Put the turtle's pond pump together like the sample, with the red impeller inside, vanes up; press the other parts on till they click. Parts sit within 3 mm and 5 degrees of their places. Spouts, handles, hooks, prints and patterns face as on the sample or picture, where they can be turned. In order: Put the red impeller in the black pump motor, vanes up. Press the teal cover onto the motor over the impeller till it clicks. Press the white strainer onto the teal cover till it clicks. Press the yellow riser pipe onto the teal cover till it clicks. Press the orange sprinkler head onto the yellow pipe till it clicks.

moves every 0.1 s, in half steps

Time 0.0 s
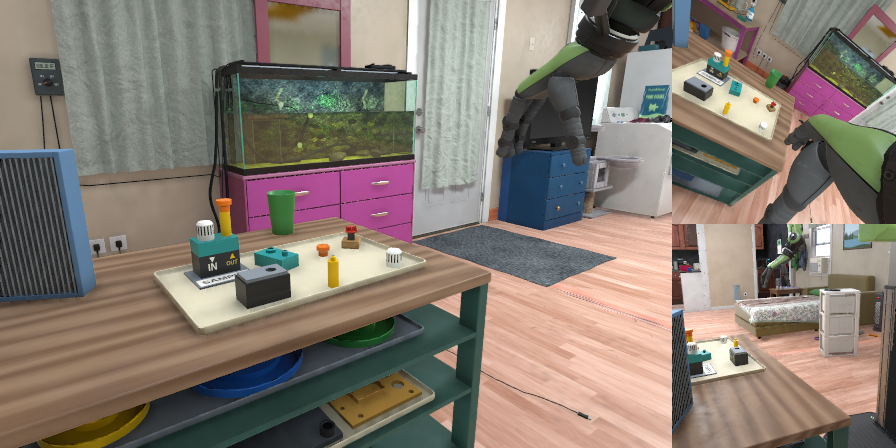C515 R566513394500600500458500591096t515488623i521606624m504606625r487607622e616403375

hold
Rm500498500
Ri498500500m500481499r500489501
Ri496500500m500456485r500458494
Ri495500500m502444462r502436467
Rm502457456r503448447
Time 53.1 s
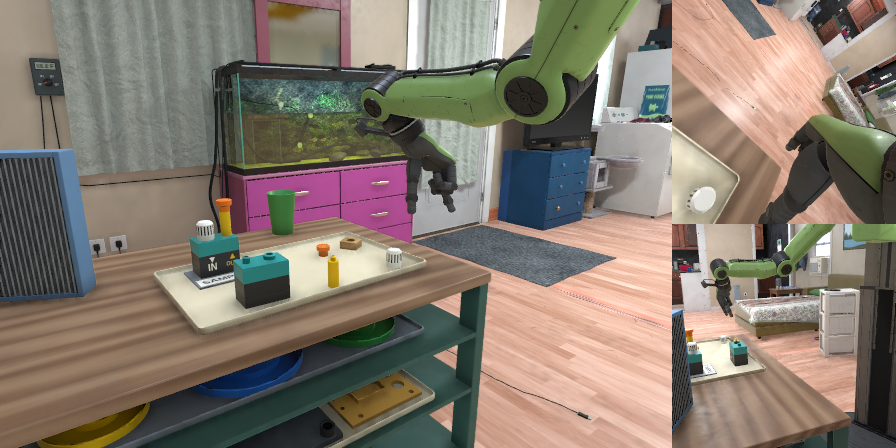C515 R544544447507595471584510554062t515494624i515598626m506544574r490540566e561490386

hold
hold
hold
R497502499501490502500t500502500
R493504500501478502500t500511500i500493499
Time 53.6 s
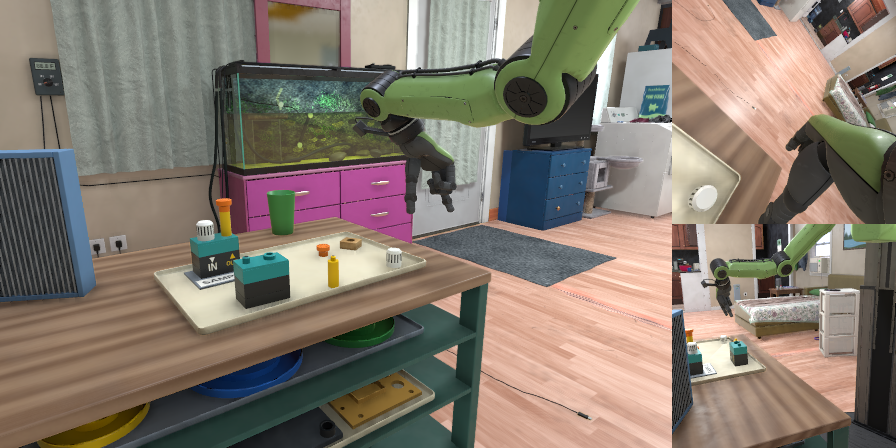C515 R543544447507596471582510556062t515494624i515598626m506544574r490540566e562490385

R488504501499468503500t500512500i500492499
R487504502502464503500t500511500i500492499
R487506502502460503500t500501500i500496500
R486506500501460502500t501509500i501492501m500500499r500500499
R484506501501460502500t500502500i500497500m499500500r500500501
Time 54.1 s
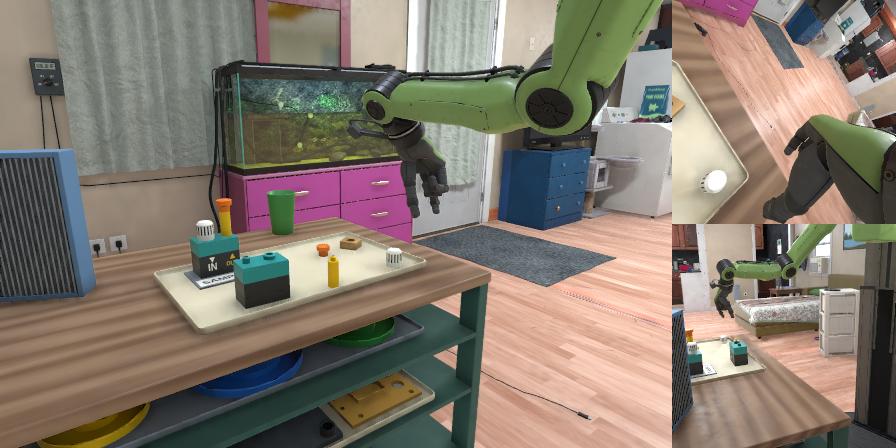C515 R540545447514596476560511579044t515506625i515587626m506544574r490540566e567493382

R484508501503462501500t500503500i500497500m500500501
R483508499504462502500t500504500i500497500m500500501r500500501
R483508499503462501500t500516499i501484499m501500497r500500497
R483508499504460499500t500502500i500497500m500500499r500500499
R480508499504460499500t500496500i500504500
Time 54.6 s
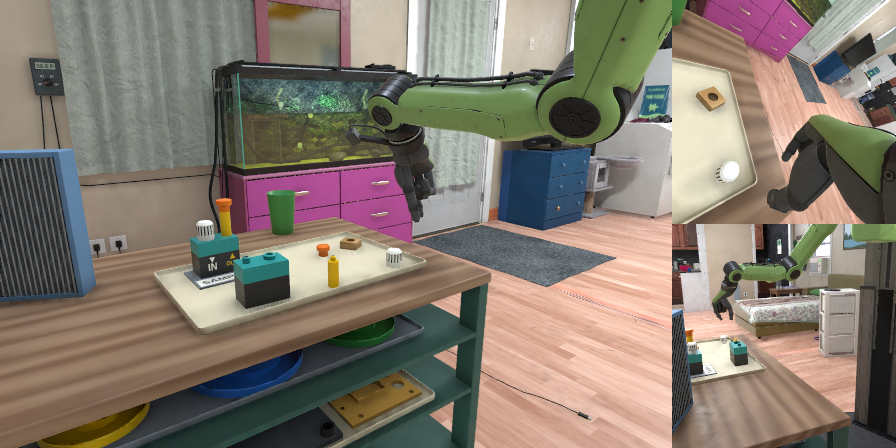C515 R537547448521597485529509595025t515519624i516575625m506544573r490540565e572496378

R482508498504462499500m500500502
R482508498504462499500m500500501r500500501
R482510498505462497500
R481510496505462497500
R481508496507462496500
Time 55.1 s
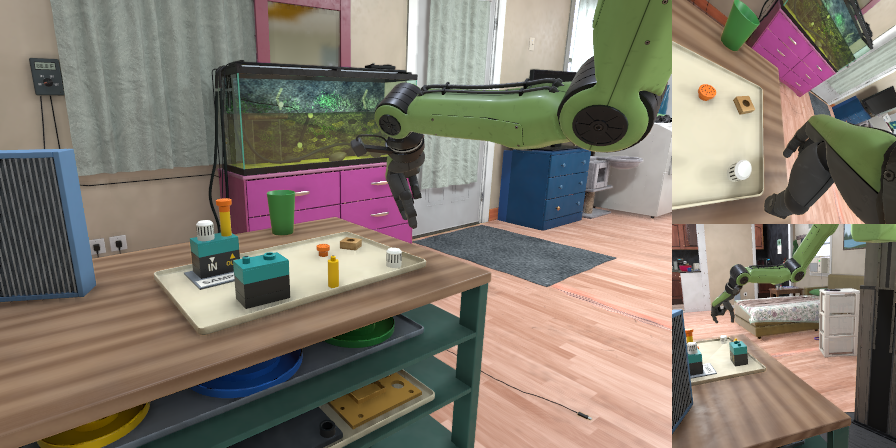C515 R532549448526596497494505600038t515510625i515584626m506544574r490540566e576498374

R481506496508462497500
R481508496508462497500
R481510493508462494500
R481514493508462494500
R482520495509466496500
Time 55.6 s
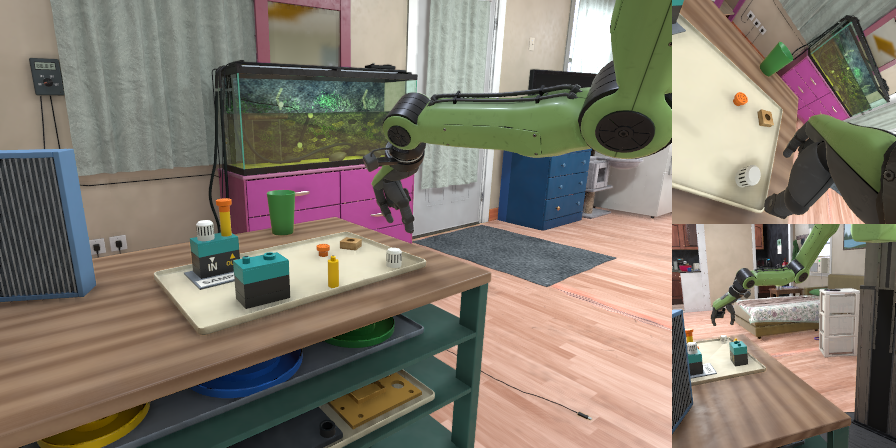C515 R528551447529595514460499592038t515510625i515584626m506544574r490540566e580499370

R488530496506472498500
R493536497503480498500
R497526499502488499500
hold
hold
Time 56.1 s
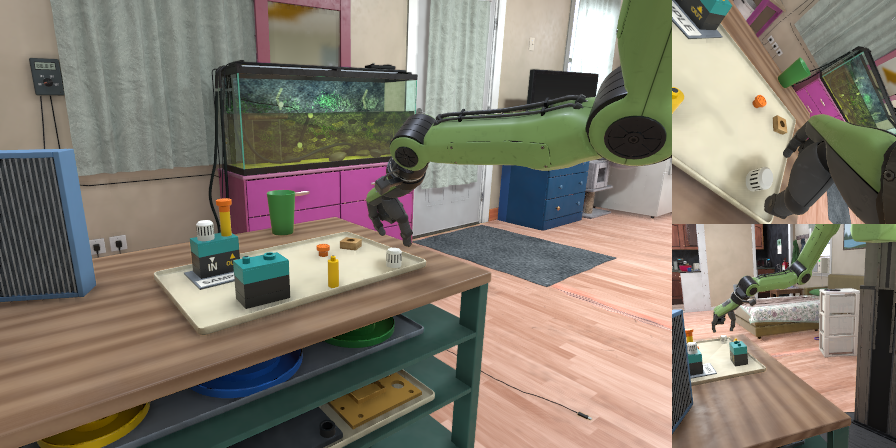C515 R526557447527594521446496584038t515510625i515584626m506544574r490540566e580500368

hold
hold
hold
R499500498
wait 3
R500512500500498500500t500505500i500497500
R500526500500496500500
R500534500500494500500t500505500i500497500
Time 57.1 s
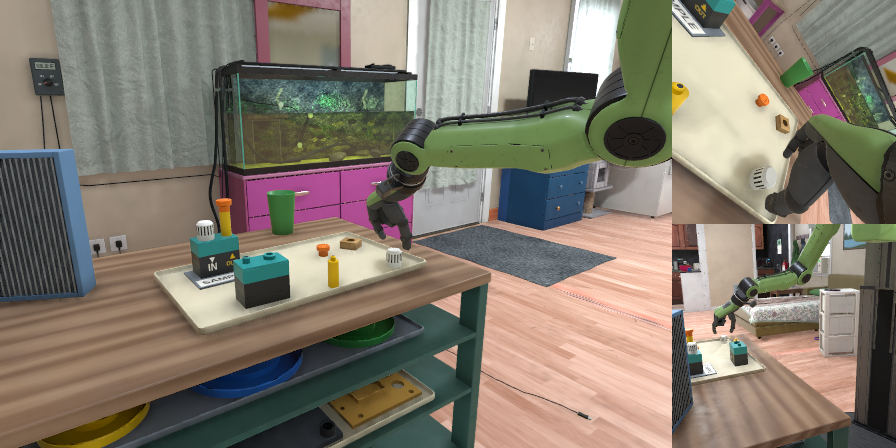C515 R526560447527594521445497583034t515514625i515582626m506544574r490540566e580501367

R500534500500492500500t500504500i500496500
R500530500i500495500
R500524500500496500500t500503500i500495500
Rt500504500i500494500
Rt500504500i500494500
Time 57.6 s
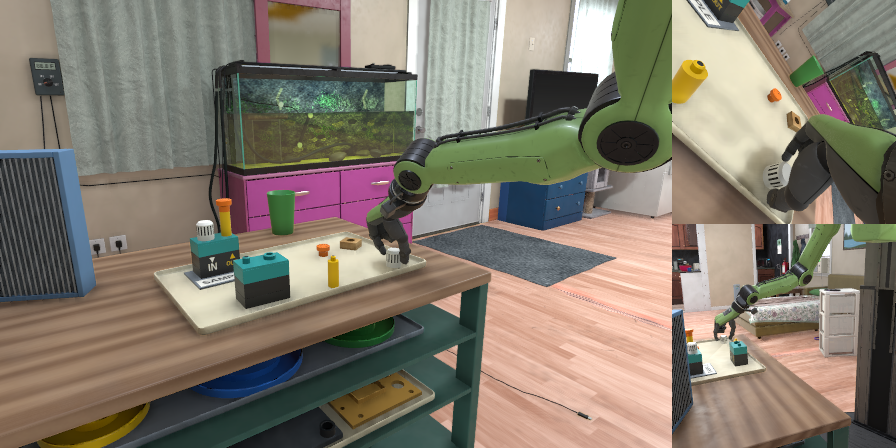C515 R526567447526594522441497581026t515518625i515575626m506544574r490540566e578502366

Rt500505500i500493500
Rt500505500i500493500
Rt500505500i500493500
Rt500505500i500493500
Rt500506499i500493499
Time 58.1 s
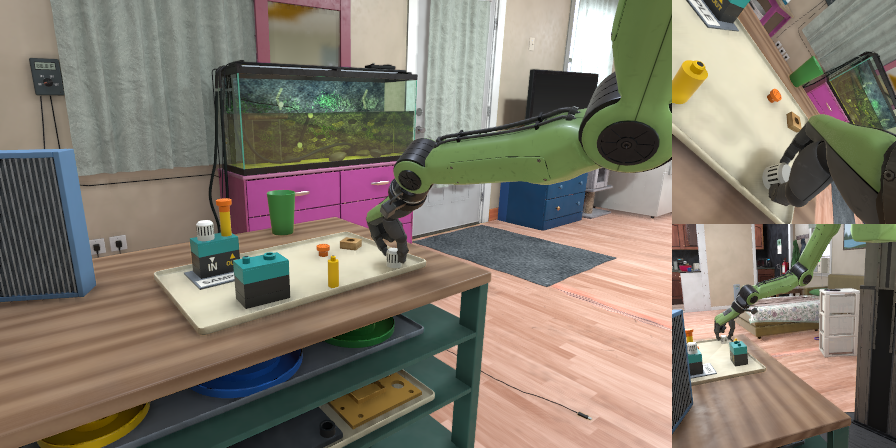C515 R526567447526594522441497581016t515524625i515566626m506543574r490540566e578502366

Rt500512497i501487496m500500499r500500499
Rt502524492i504476491m500500497r500500497
Rt503533487i506468485
R500498500m500500497r500500497
R496482498500502500500t503533487i505468485m500500497r500500497
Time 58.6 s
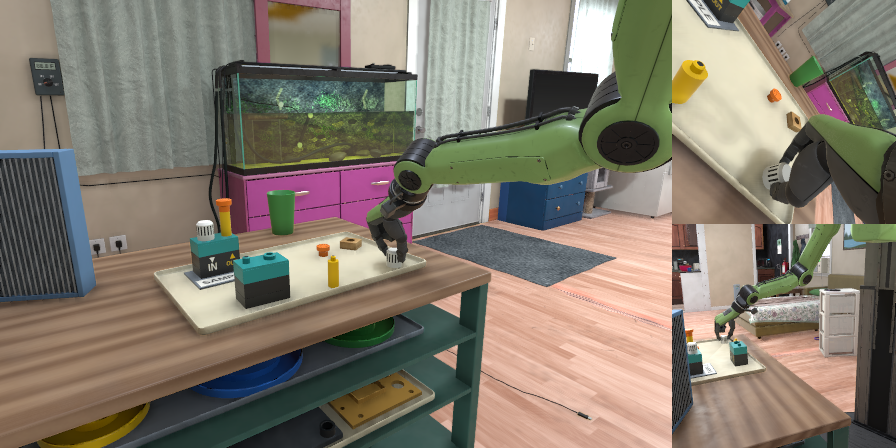C515 R526567447526594522441497581012t515526624i516564626m506544571r490540563e578502366

R491462494m500500497
R468450481500496500500m500500497r500500497
R443450466500488500500
R422454456500480500500t505533487m500500497r500501497
R414458449500476500500
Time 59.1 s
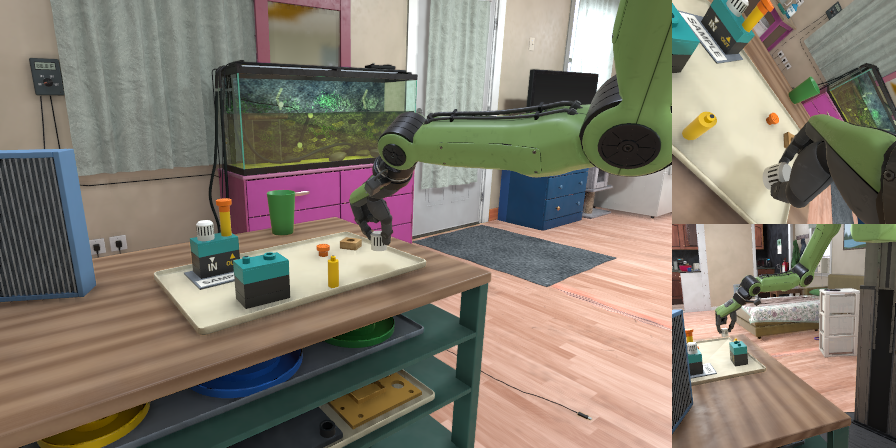C515 R515555441524594525436496577012t514527624i517564626m506544567r490541559e576503365

R409462446500474500500
R409462446500472500500m500500497r500501498
R409466443500472500500
R410468440500470500500
R409470438500470500500t505533487m500501499r500501499
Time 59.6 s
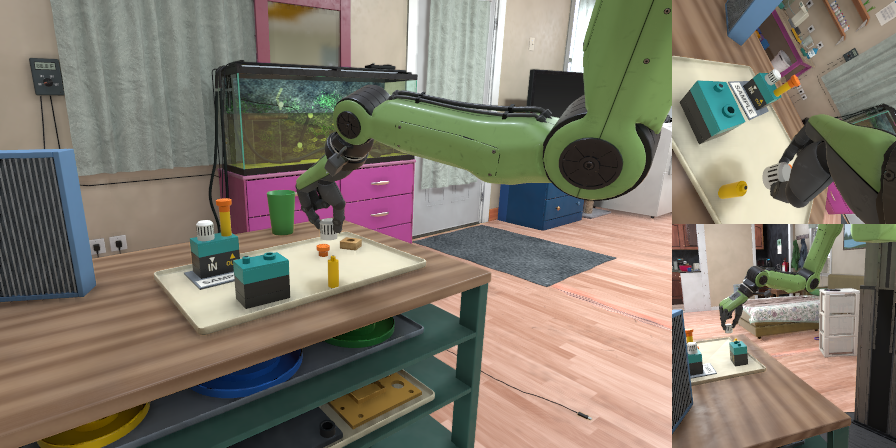C515 R492546427518594530419496558012t515527624i517564626m506544563r490542556e563508357

R409472438500470500500
R412482441498472501500
R420492445498476501500
R447516463498482501500
R473532482500490500500
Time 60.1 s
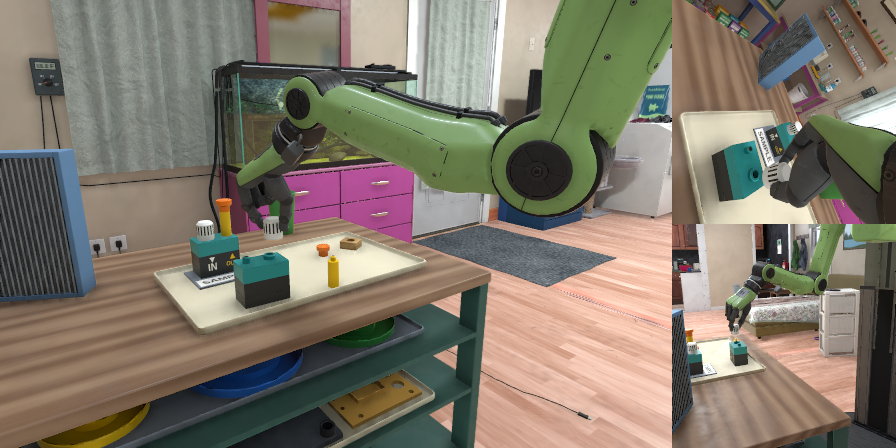C515 R471543414510594533408496538013t515527624i517564626m506545563r490543555e548510349

R493528493
R498512497
hold
R499500498
hold
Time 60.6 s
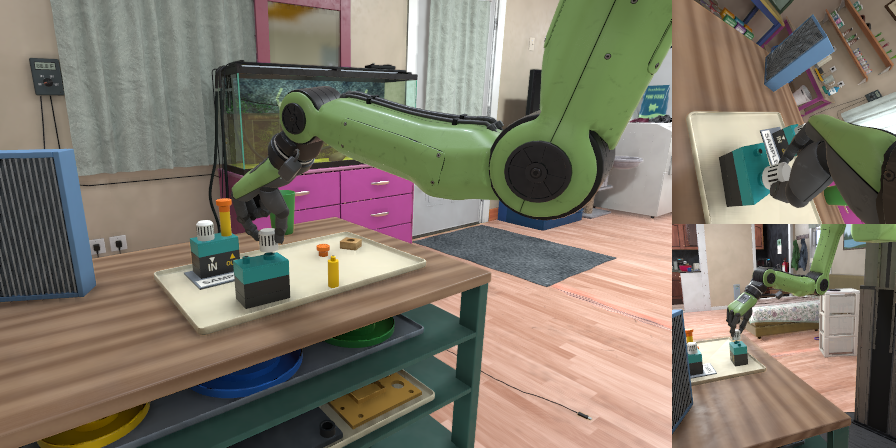C515 R470546413510594533407497537013t515527624i517564626m506545563r490543555e547511348

R499502498501500502500t506533487
R501506497502500503500
R501508497
R502508499
R500508500
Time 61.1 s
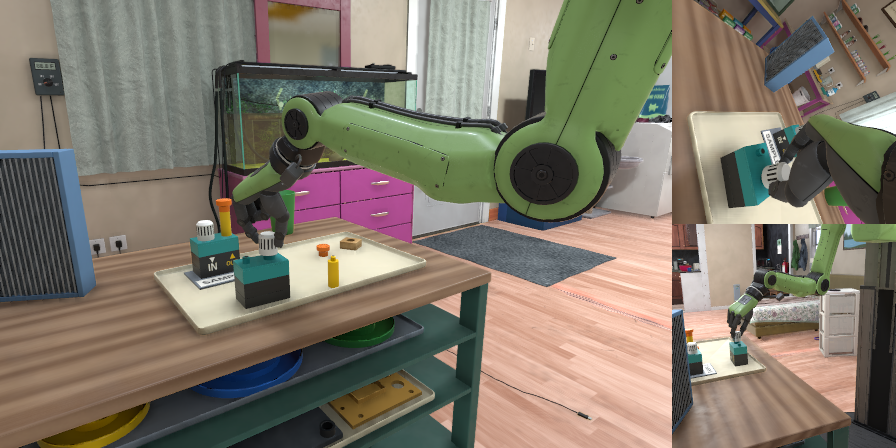C515 R470548413508594534407495537013t517526624i517564626m506545563r490543555e548511347

R500510500
R500512500
R502514499
R502516499500500500500
R503520498
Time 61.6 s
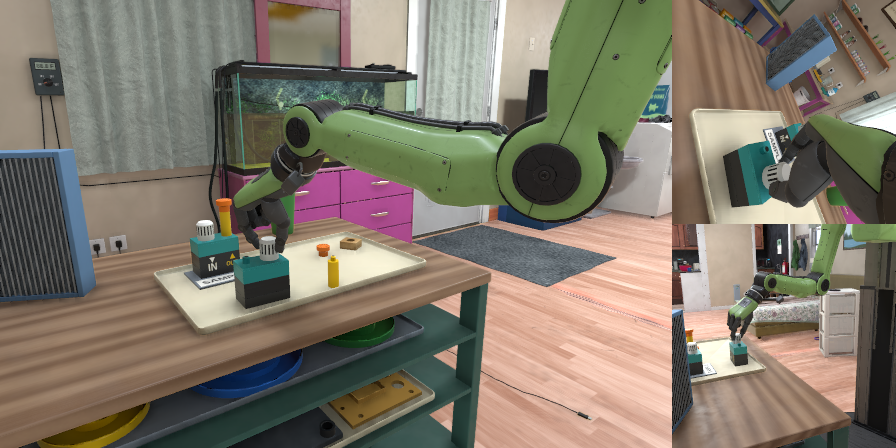C515 R470550413508594534407494537013t516526624i516564626m506545563r490543555e548511346

R506526498
R506532498
R507538500
R509540499t503532487i505467485
R509542499
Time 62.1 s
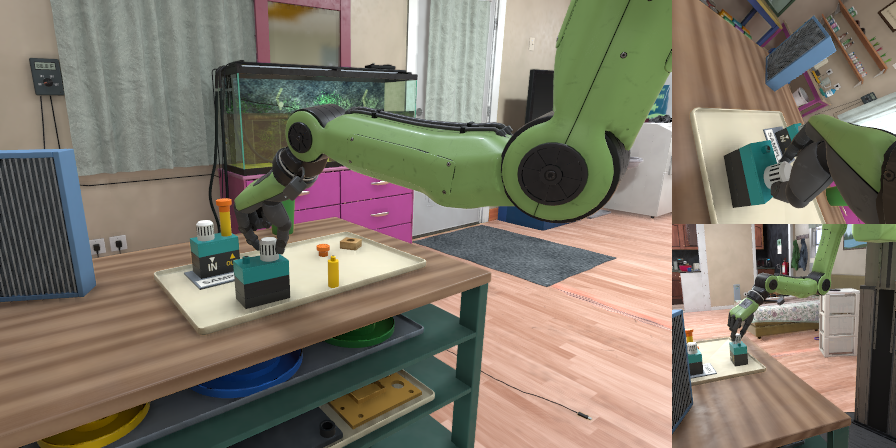C515 R471551413506593535407493536012t514528624i516565626m506545563r490543555e549511346

hold
hold
hold
R503520501t503516496i503482495
R500502500t501500500i500499500
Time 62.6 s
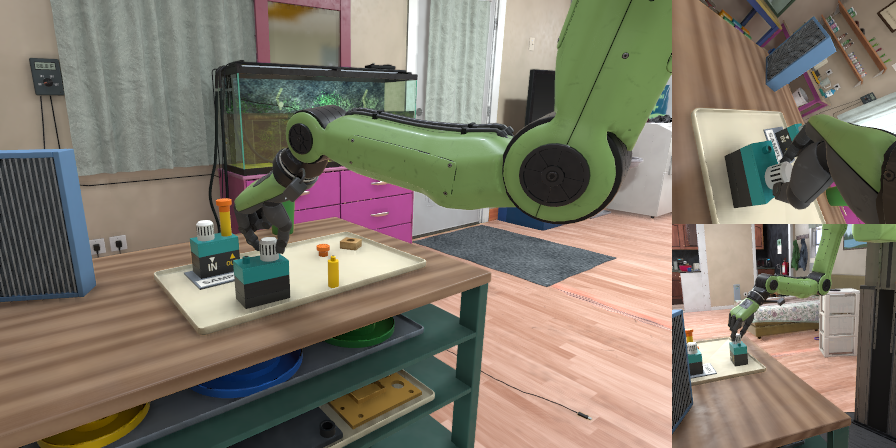C515 R471551412507593535407493536012t512528623i515565626m506545563r490543555e549511346

R498500501t500498500i500501500
Rt500498500i500503500
Rt500498500i500504500
R500498500t500493500i500508500m500499503r500499503
R498484501t501490500i500511499m500499506r500498506
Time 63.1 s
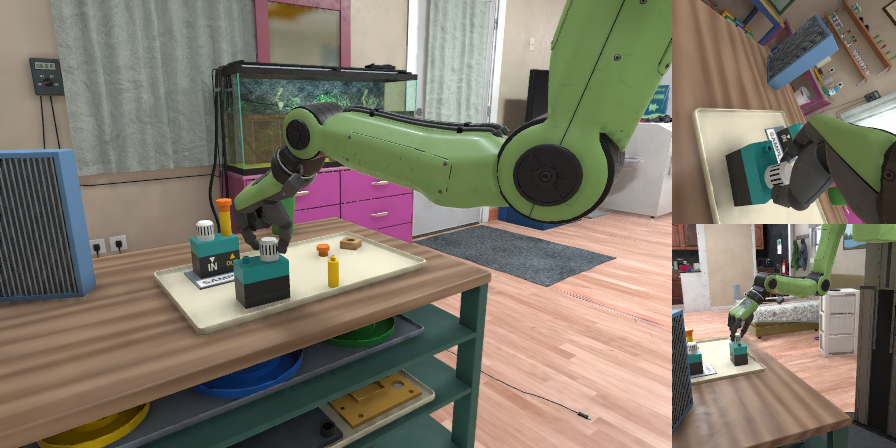C515 R471551412508594534407495537019t513523624i515570626m506544563r490543556e548511346

R500464500500502500500t502492500i500508499r500497507
R509446503498506501500t502496501i500504500m500500506r500498506
R520442508497512502500m500500506r500500505
R535462517493522504500r500500503
R549492523490528507500
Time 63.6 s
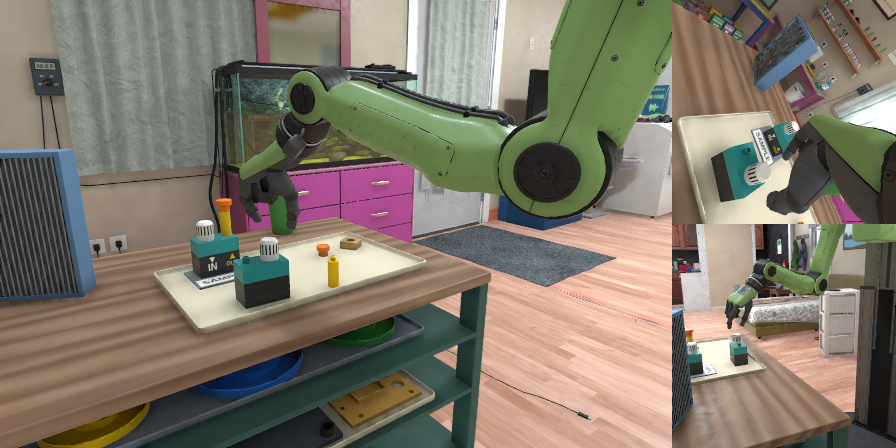C515 R474540414509595531411494545031t515515625i515578626m506543573r490540565e550511349

R555510526490532507500m500500501r500500501
R557512524490534507500
R557514524490534507500
R557518524490534507500
R557524524492532506500
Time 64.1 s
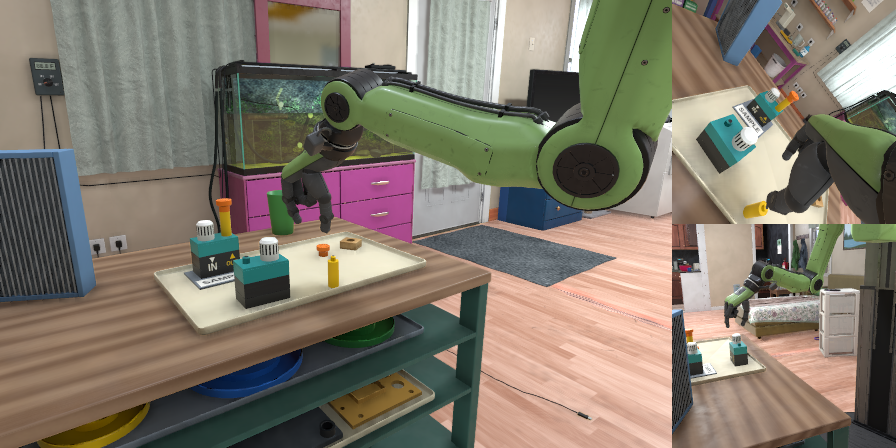C515 R489543420510598518428494569031t515515625i515578626m506543574r490540566e562509354

R550528522491528504500
R534538516494516502500
R517542508498506501500
R507530503
hold
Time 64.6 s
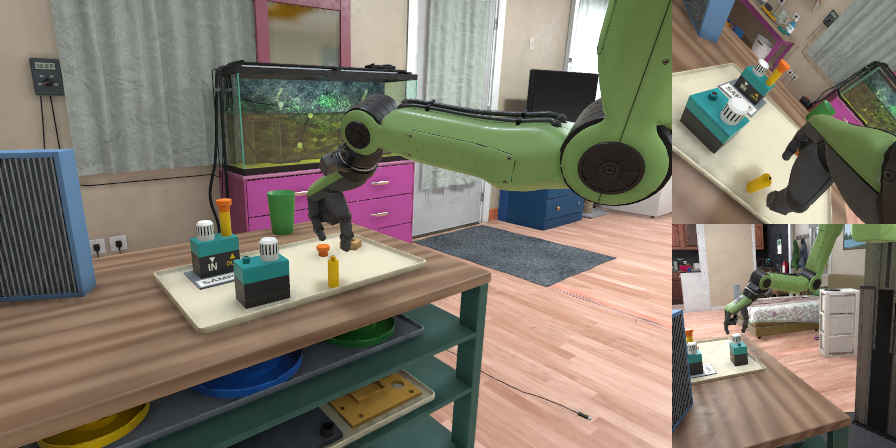C515 R497552423510599513438496579031t515515625i515578626m506543574r490540566e567509355

hold
hold
R497514499500498500500t500506500i500494500
R497528499499498498500
R499536498499496498500i500494500
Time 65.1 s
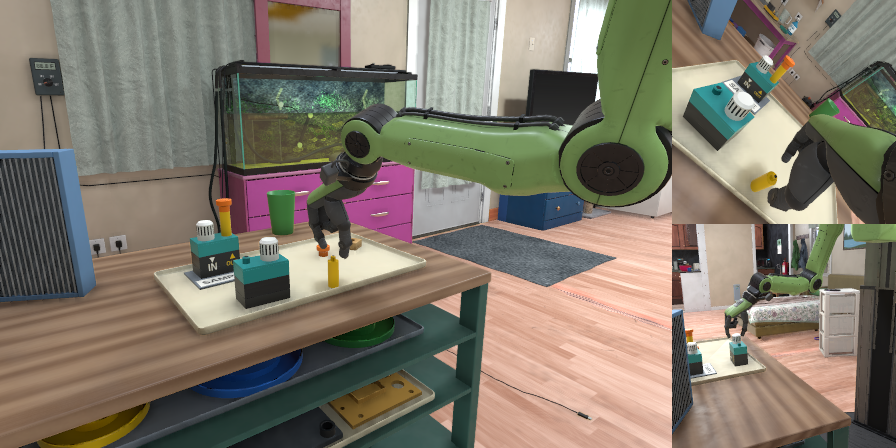C515 R496556423510599512437497578023t515520625i515573626m506543574r490540566e567509355

R500536500500496500500t500505500i500494500
R502532499t500505500i500494500
R500524500500498500500t500505500i500494500
Rt500505500i500494500
R499504498t500505500i500494500
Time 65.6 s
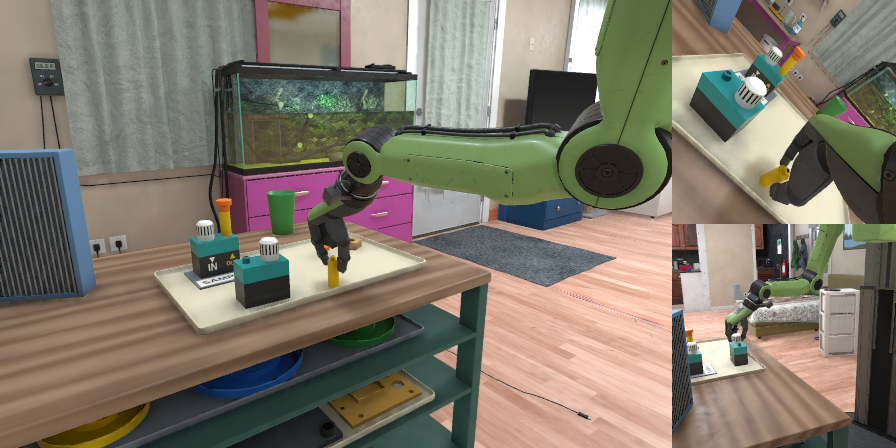C515 R496562423510599512435497576013t515526625i515565626m507543574r490540566e566509354

Rt500506500i500493500
Rt500506500i501493500
Rt500506500i501493500
Rt500508497i501492497
Rt502520493i503481492m500500498r500500497
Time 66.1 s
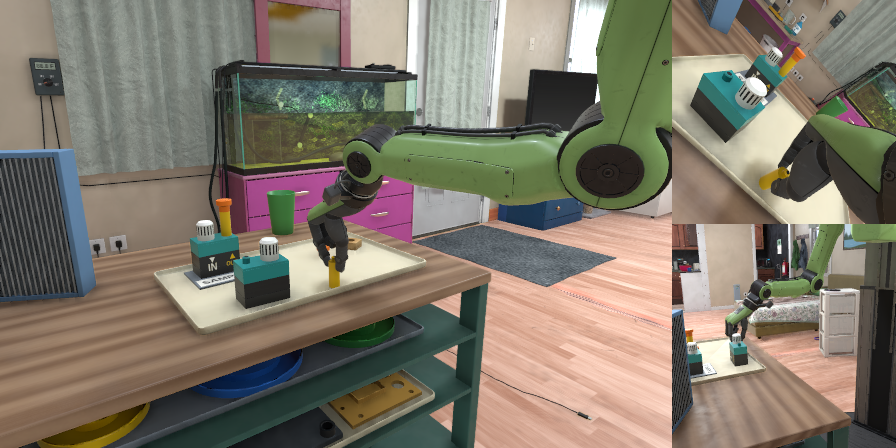C515 R496562423510599512435497576006t515530625i515560626m507543574r490540566e566509354

Rt504531487i506471485m500500497
Rt504533486i506469484r500500497
Ri506469484m500500497r500500497
R500496500m500500497
R497482499m500500497r500500497
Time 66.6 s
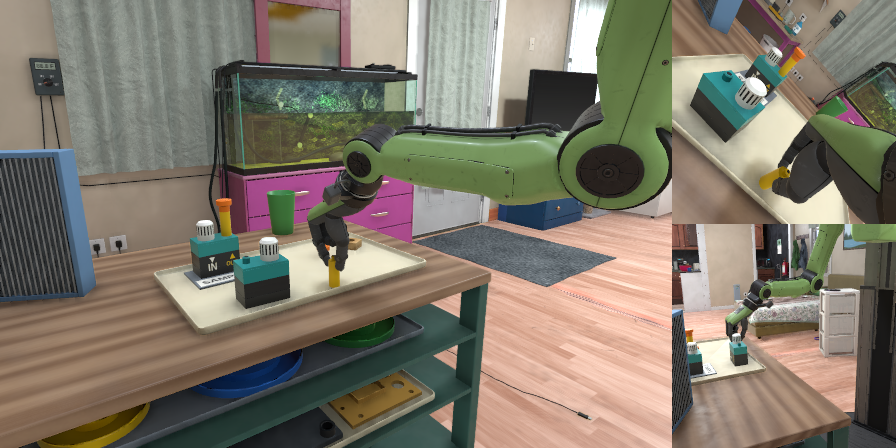C515 R496561423510599513435497576004t514532624i516559625m507544569r490540561e566509354

R496462498500502500500t506533486m500500497r500501497
R483442489500498500500
R468428481502494499500m500500497r500501497
R455418472502488499500
R447416468501484497500m500500497r500501498
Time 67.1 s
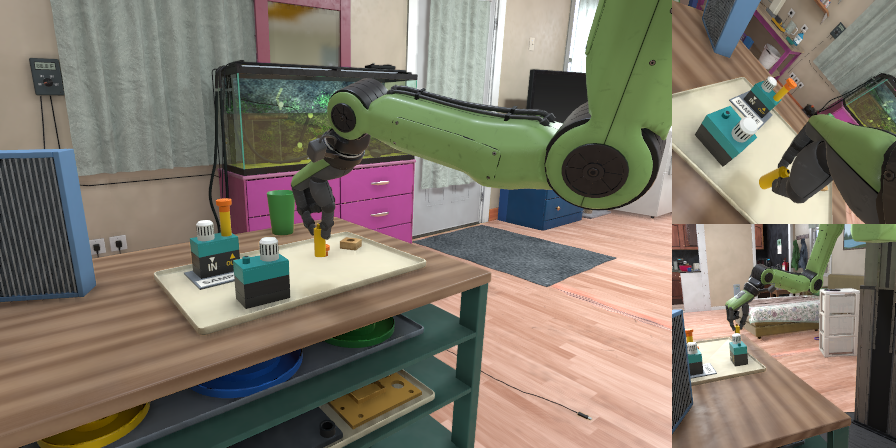C515 R489544418510598514432496573005t514532624i516559626m507544565r490542557e563510354

R439420466502482499500
R432428463500480500500
R421448464498478501500m500501499r500501499
R410472466497476502500
R415510473497476502500
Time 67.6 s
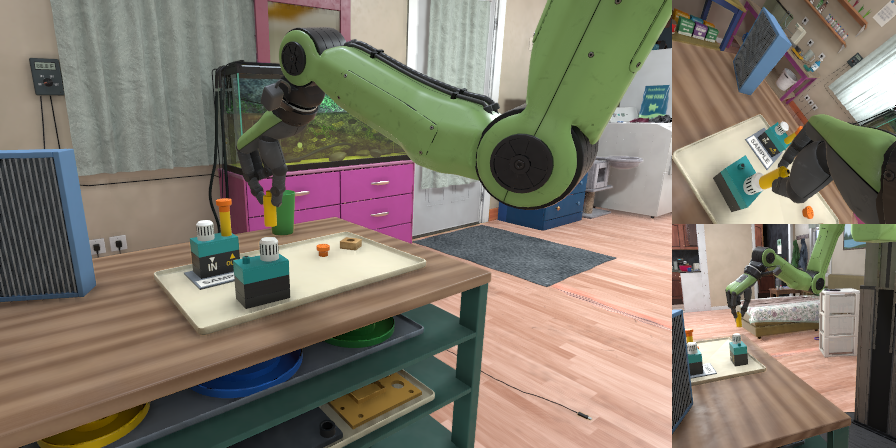C515 R470531410506599515419496558005t514532624i516559626m507545563r490543556e545509352

R428538483500480500500
R458550492500486500500
R483544497
R498530497
hold
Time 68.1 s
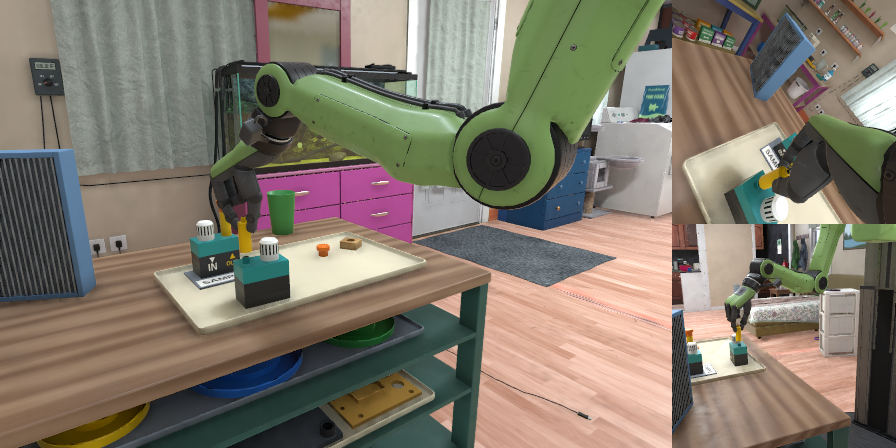C515 R462541408505599515414497551005t514532624i516559626m507545563r490543555e539509348

Rt507533485
hold
hold
R500504500503498501500
R499506498504498502500
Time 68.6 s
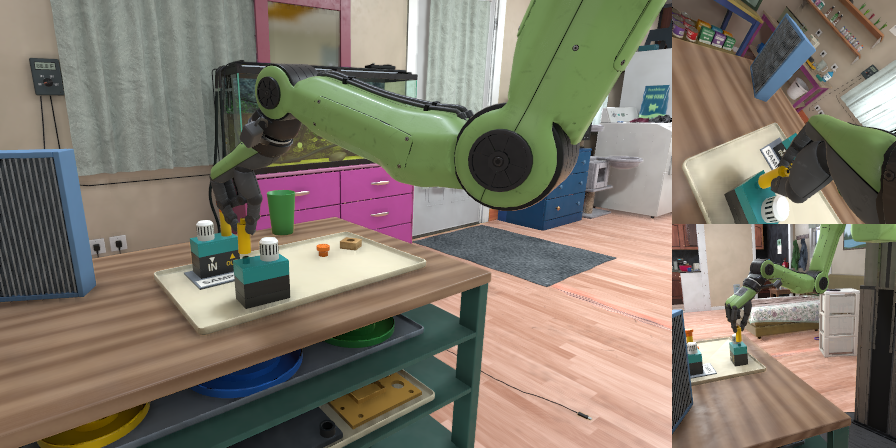C515 R462541408505599516414496550005t516532624i516559626m507545563r490543555e539509348

R501508497
R500508500
R500510500
R500510500
R502510499
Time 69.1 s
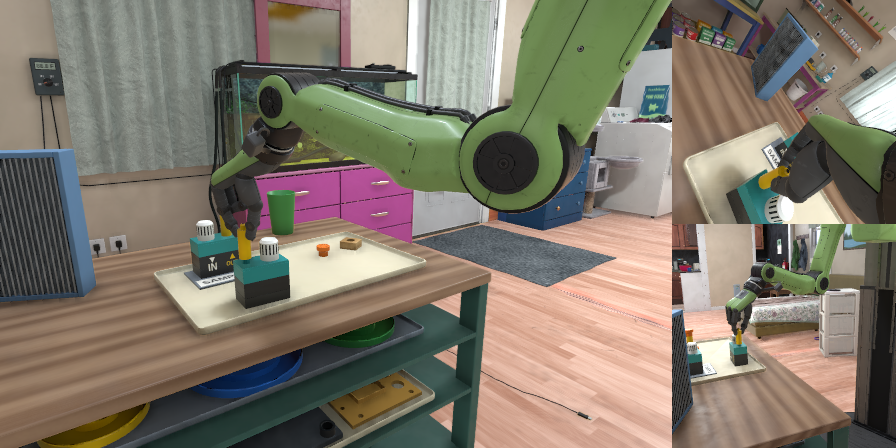C515 R462543408504598517414495550005t516532624i516559626m507545563r490543555e540509347

R502512499
R500516500
R502516499
R503516498
R503522498
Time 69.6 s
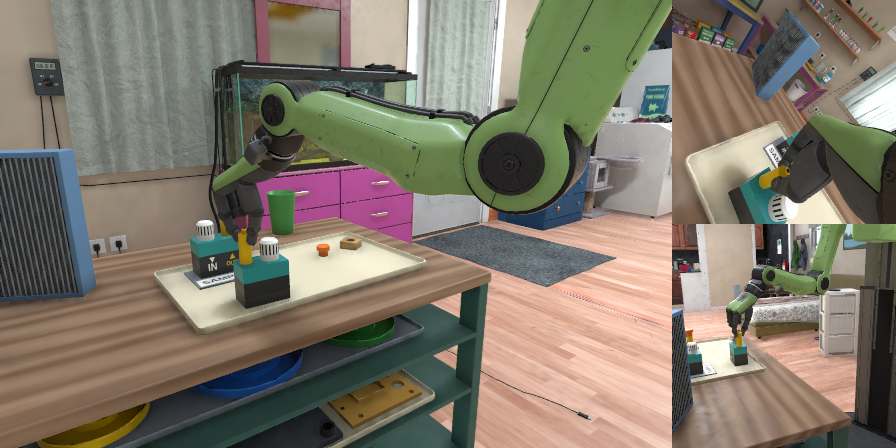C515 R462545408503598518414494550005t516532624i516559626m507545563r490543555e541509347

R503528498
R506532498
R508538497t503531486i506468484
R508540497
R508540497
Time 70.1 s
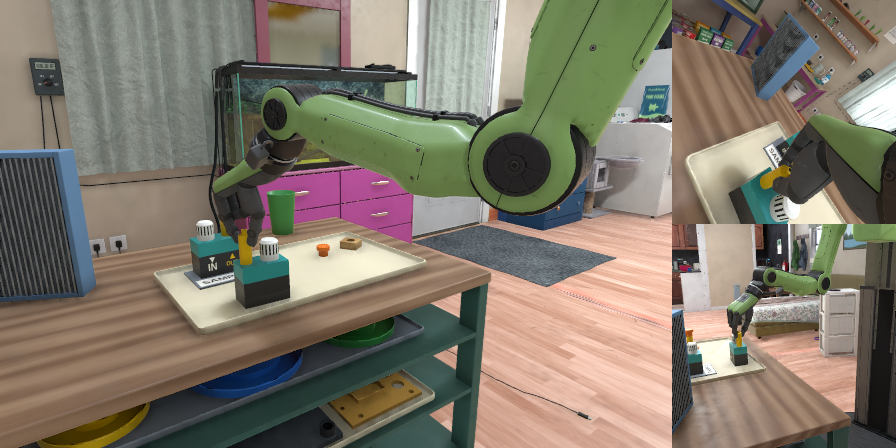C515 R462546408502598519414492550004t514533623i516560626m507545563r490543555e541510347

hold
hold
R504520499t502516495i503482494
R500504500t501500500i500499500
R498502501t500498500i500501500
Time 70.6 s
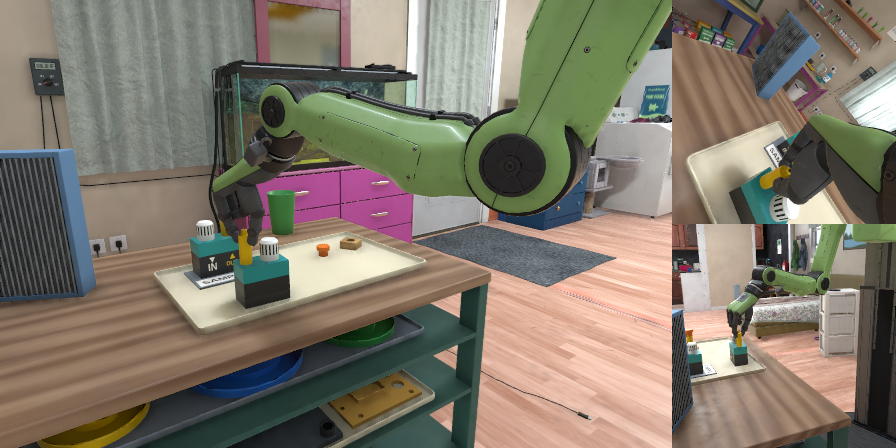C515 R462546408503598517414494550006t514531624i515561626m507545563r490543555e541510347

R499502498t500498500i500502500
Rt500498500i500504500
R500498500t500493500i499509499m500500502r500499502
R498480501t501484500i500518498m500500504r500498506
R501460504t501482500i500518499m500499504r500498508
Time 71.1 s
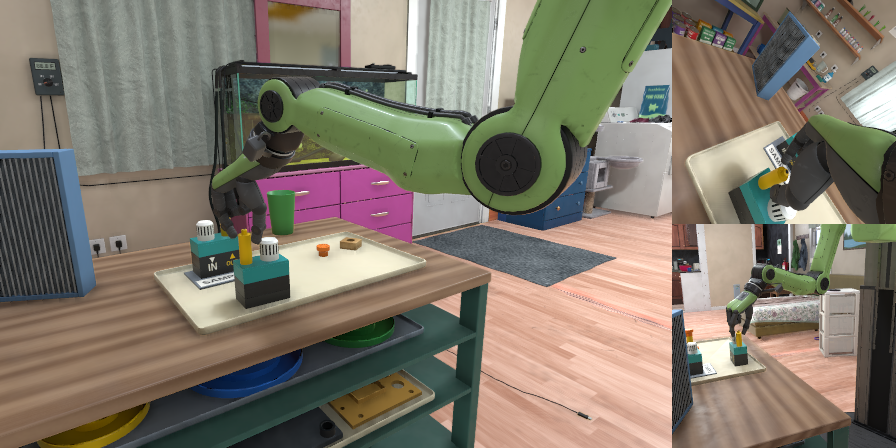C515 R462543408504599517414495550024t514520624i515575625m507545566r490541559e540509347

R509448521500506500500m500499508r500498507
R520454542500514500500m499499507r500499505
R531482568500524500500
R542516588499528498500t500500501
R546534599499530498500m500500501
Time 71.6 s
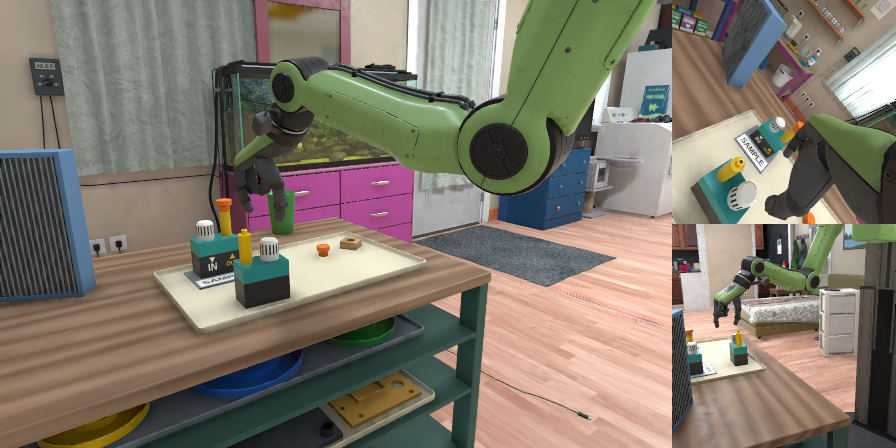C515 R469539423508599515424496565037t515511624i515583625m506543573r490540566e542507357

R548534600500532500500
R548536598498532501500
R548536598498530501500
R551538598498530501500
R553536597498528501500
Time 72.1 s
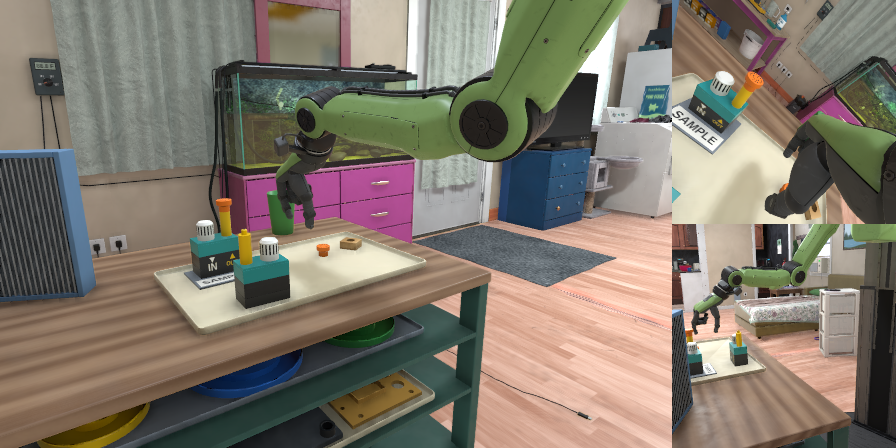C515 R482549448511599511445497583037t515511625i515583625m506543574r490540566e544500371

R554538592499526503500
R550540582499524503500
R538546557499514503500
R520546530
R508532509500500500500
